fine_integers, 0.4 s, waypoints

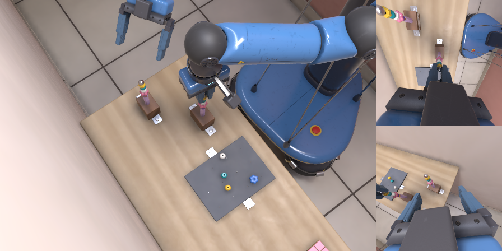R 587 -249 194, 62 30 -72, 43 -90 0, 94. L 552 -66 178, 0 0 -100, -97 25 1, 12. Base. Camera 795 181 1002, -19 -25 -95, -76 66 -2
58737,-24852,19358,-27069,-6080,-10830,9400,55226,-6609,17775,19238,-24821,-87,1244,0,0,0

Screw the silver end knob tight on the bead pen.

58746,-24841,19281,-27061,-6128,-10848,9400,55186,-6641,17746,6739,-30688,42,32,-5,-5,0
